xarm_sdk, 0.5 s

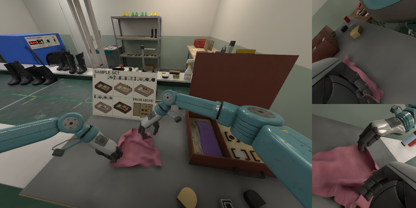R 496 32 41, 0 0 -100, -29 96 0, 33, tips 15 23 125, 21 71 126, 4 70 126. L 377 190 28, 0 0 -100, 18 98 0, 0, tips 14 -45 122, 20 -57 124, 4 -57 124. Base. Head 0 37. Camera 161 0 490, 80 0 -60, 0 -100 0
right.set_servo_cartesian([495.7, 32.2, 41.5, 179.7, 0.0, -163.3])
right.set_gripper_position(290)
right.move_thumb(15.0, 22.8, 124.6)
right.move_index(21.2, 70.7, 125.7)
right.move_middle(4.3, 70.4, 125.6)
left.set_servo_cartesian([377.5, 190.3, 27.6, -179.8, 0.2, 169.8])
left.set_gripper_position(0)
left.move_thumb(14.2, -44.9, 122.0)
left.move_index(20.4, -56.6, 124.4)
left.move_middle(4.0, -57.0, 123.8)
base.move(0.0, 0.0, 0.0)
head.move(0.1, 37.2)

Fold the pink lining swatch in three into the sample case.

right.set_servo_cartesian([496.2, 32.3, 37.5, 179.7, 0.0, -163.3])
right.set_gripper_position(226)
right.move_thumb(15.0, 27.8, 123.6)
right.move_index(21.3, 66.7, 124.7)
right.move_middle(4.3, 68.4, 124.6)
left.set_servo_cartesian([377.5, 190.4, 27.6, -179.8, 0.2, 169.8])
left.move_thumb(16.2, -52.0, 119.1)
left.move_index(20.1, -49.2, 121.7)
left.move_middle(4.2, -55.5, 123.2)
head.move(0.2, 37.1)
